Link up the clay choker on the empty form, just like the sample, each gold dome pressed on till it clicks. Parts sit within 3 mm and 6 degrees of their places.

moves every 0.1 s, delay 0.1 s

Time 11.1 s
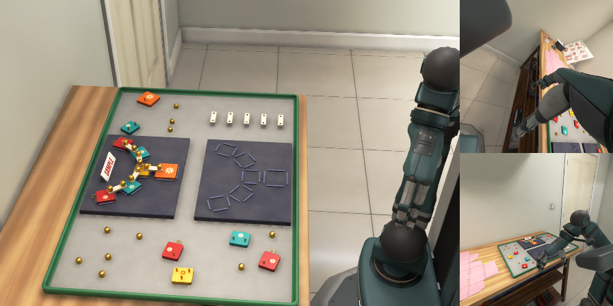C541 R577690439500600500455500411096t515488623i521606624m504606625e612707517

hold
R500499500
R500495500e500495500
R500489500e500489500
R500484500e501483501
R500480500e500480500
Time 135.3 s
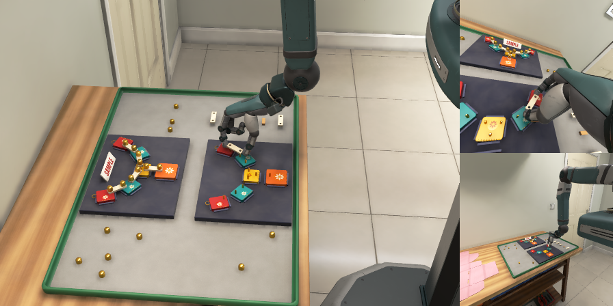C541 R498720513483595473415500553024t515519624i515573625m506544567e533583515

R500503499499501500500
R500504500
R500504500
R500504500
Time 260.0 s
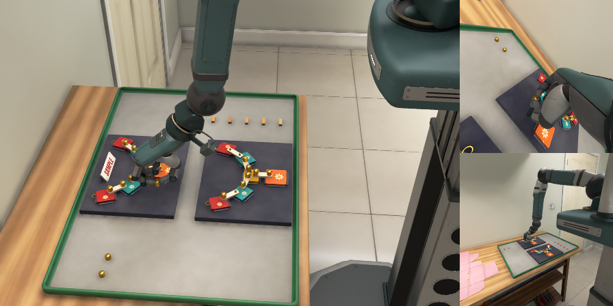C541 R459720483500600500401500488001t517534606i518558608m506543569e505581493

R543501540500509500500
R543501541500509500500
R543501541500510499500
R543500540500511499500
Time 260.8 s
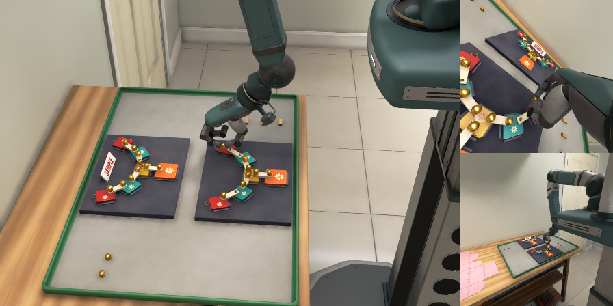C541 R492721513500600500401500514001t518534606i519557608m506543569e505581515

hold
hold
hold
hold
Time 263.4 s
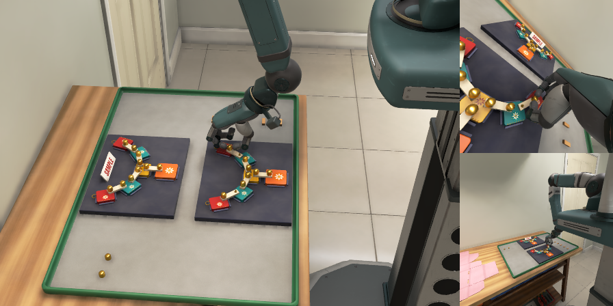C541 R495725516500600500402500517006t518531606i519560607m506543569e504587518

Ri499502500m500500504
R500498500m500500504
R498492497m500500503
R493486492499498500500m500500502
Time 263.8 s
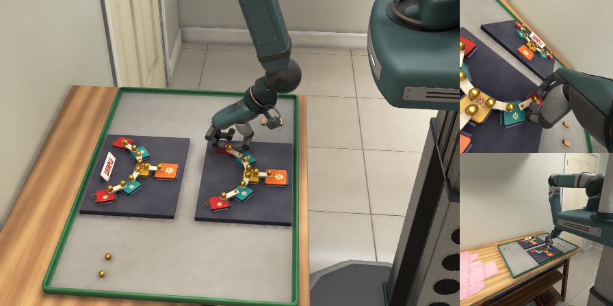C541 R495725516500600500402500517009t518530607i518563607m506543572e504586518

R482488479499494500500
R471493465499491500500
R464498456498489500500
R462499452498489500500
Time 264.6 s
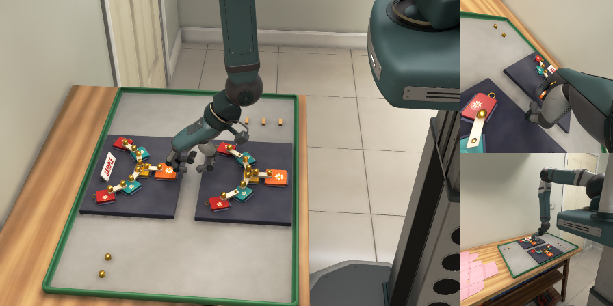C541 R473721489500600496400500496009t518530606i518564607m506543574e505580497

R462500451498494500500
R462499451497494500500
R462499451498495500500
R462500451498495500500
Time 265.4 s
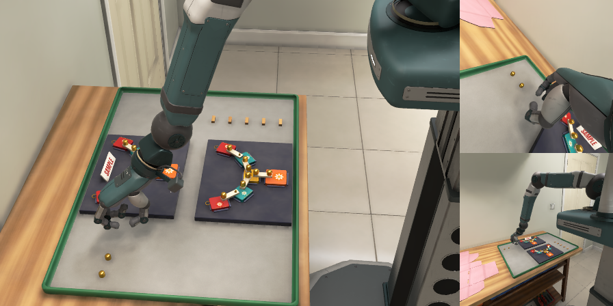C541 R441722450502600491402500480009t518530606i518564607m506543574e506591477

R491514487
R497505496
hold
hold
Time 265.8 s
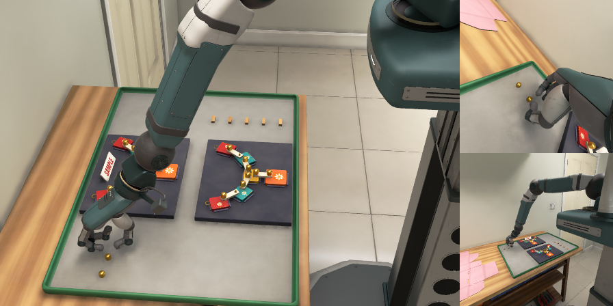C541 R436727443503599490402500479009t518530606i518564607m506543574e506600474

hold
hold
hold
R498506497
R495511493500499500500
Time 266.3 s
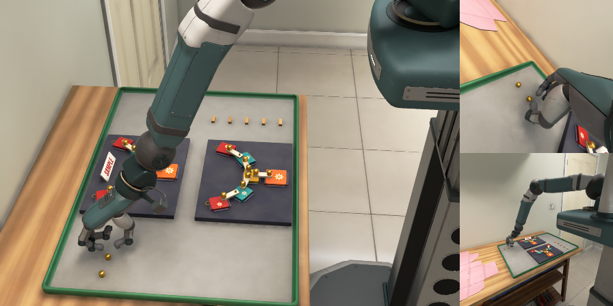C541 R436727443502599490402500479009t518530606i518564607m506543574e506600474

R497514494
R498511497
R500507500
hold
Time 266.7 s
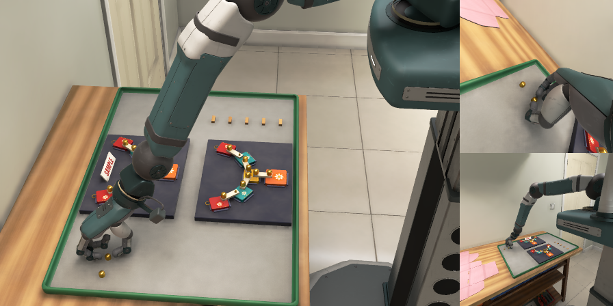C541 R435731441503599490402500478009t518530606i518564607m506543574e506606474

hold
hold
Rt499505500i500496501
hold
Ri501495500
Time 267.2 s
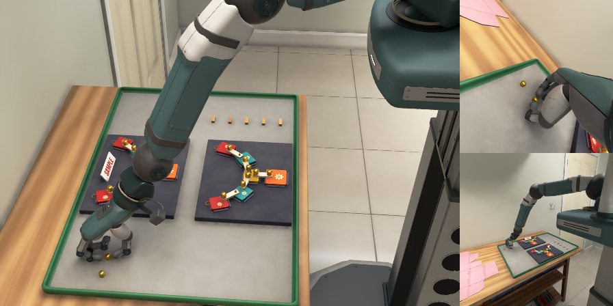C541 R435732441502599490402500478006t518532607i518562608m506543574e506606474

Rt500502500i501495500
Ri500495500
Rt501498499i500499499
Rt501499498i500499498m500500498
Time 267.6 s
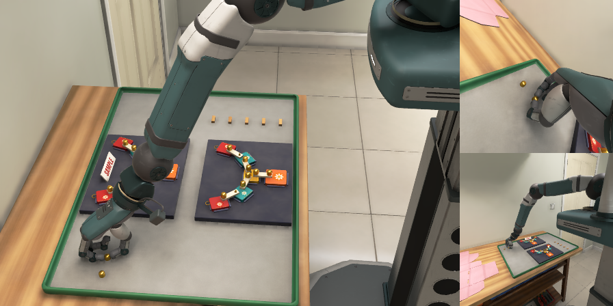C541 R434732441502599490402500478002t517534607i518558609m506543574e506606474

Rt501502498i501497498m500500497
R501495500t500503499m500500497
R502485501i500498500m500500497
R510476507
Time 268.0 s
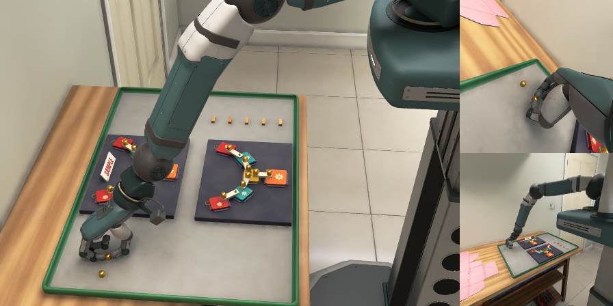C541 R435732441503599490402500478002t518534606i519557607m506543571e506606474

R524473516500501500500m500501498
R537477524500502500500
R545485528500502500500
R549493531500503499500
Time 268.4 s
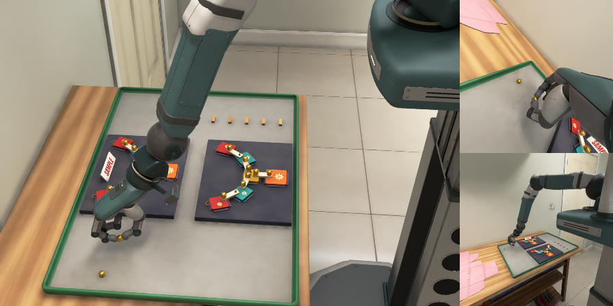C541 R443722447502599489402499480002t518534606i518557608m506544569e507591475

R551498531500503499500
R551500532500503499500
R550500532500503499500
R550500532500503499500
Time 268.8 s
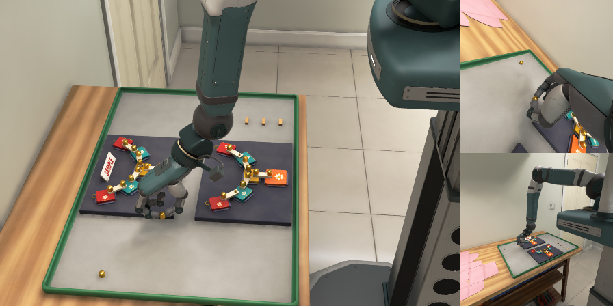C541 R464720460501599489401499484002t518534606i518557608m506544568e508582479

R550500532500504500500
R550501532500504500500
R549501531500505499500
R542505526500505499500
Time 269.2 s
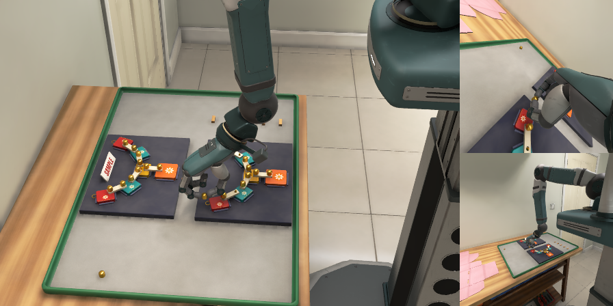C541 R484720472500599489401499489002t518534606i518557608m506544568e507580484

R530511519
R517512511501502500500
R507507505
hold
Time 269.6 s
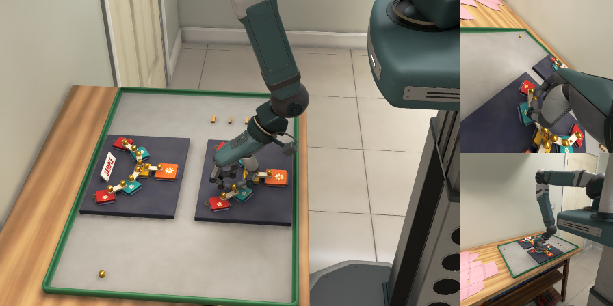C541 R497723481500599489400500494002t518534606i518557608m506544568e505585487

hold
hold
hold
hold
hold
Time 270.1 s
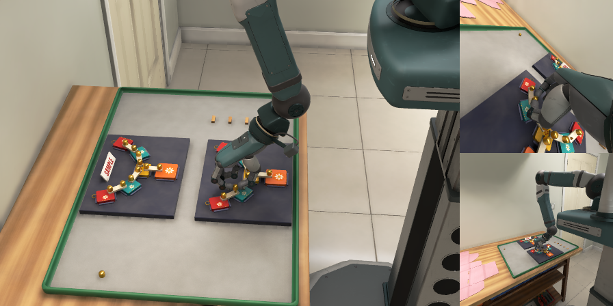C541 R498723481500599489400500494002t518534606i518557608m506544568e505586488

R500502500
R500504500500500499500
R500505500
R499503500
hold
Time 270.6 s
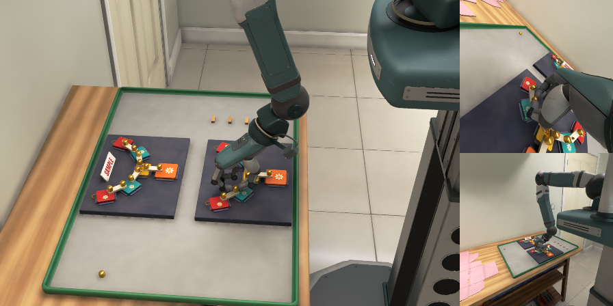C541 R498725481501599490400501494002t518534606i518557608m506544568e504587488

hold
Rt500501500i501497498
hold
Ri501498499
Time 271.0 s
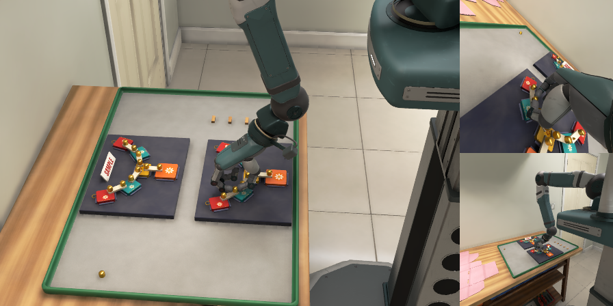C541 R498725481501599490400501494002t518534606i518557608m506544568e504587488

Rt500501500i500499500
Rt500499500i499501501
Rt500497500i499504500
Rt500495501i499505500
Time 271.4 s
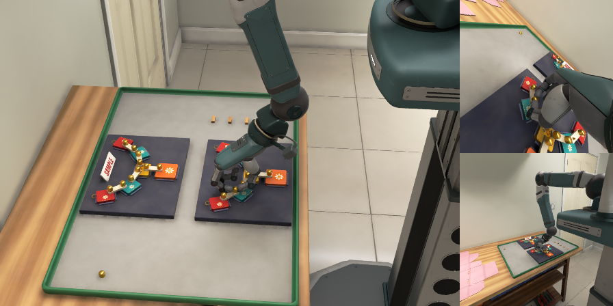C541 R498725481501599490400501494003t518533607i519558608m506544568e504587488

hold
Rt500499500i500503500m500500502
Rt500501499m500500504
R500499500m500499504
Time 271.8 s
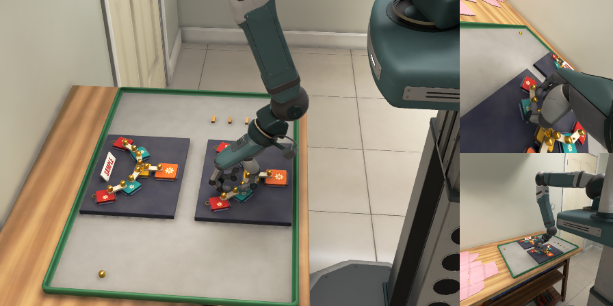C541 R498725481501599490400501494010t518529607i518563608m506544569e504587488

R497493498m500500503
R492486494500498500500m500500502
R479487484501495501500
R466493474502492501500
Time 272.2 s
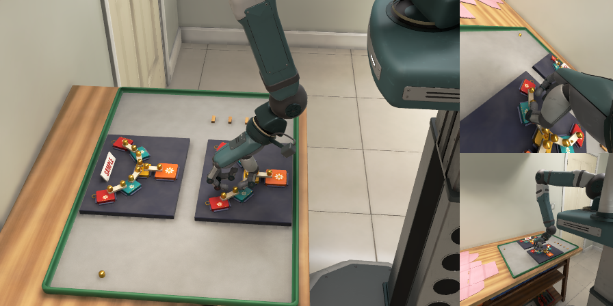C541 R496722480501599490400501494009t518530606i518563608m506544573e505584487

R456498466502491500500m500500501
R452499464502491500500
R452499463502492501500
R452499463502492501500
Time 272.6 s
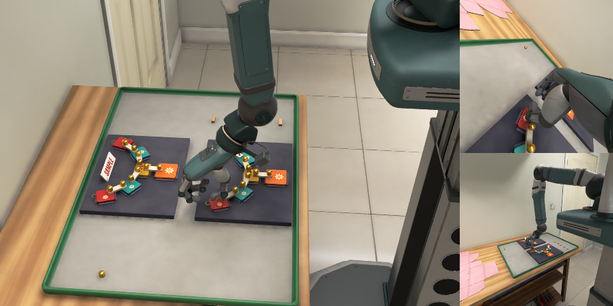C541 R480721468502600493402501482009t518530606i518564608m506544574e508580481

R452500463502493501500
R452500464502493501500
R452499464502493501500
R452499464502494501500
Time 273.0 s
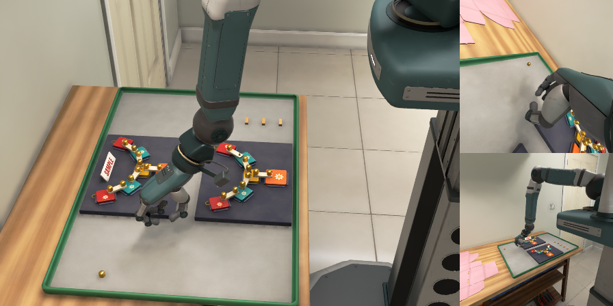C541 R460721453502600496404500471009t518530606i518564608m506544574e509584476

R453502464502494501500
R455505465502494501500
R464512473501496501500
R475518481501497501500
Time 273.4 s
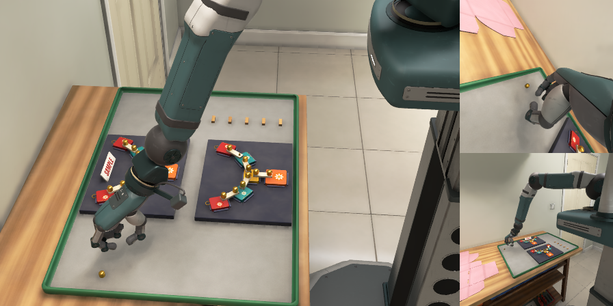C541 R441722439502600499407501463009t518530606i518564608m506544574e508594471

R488515491
hold
hold
hold
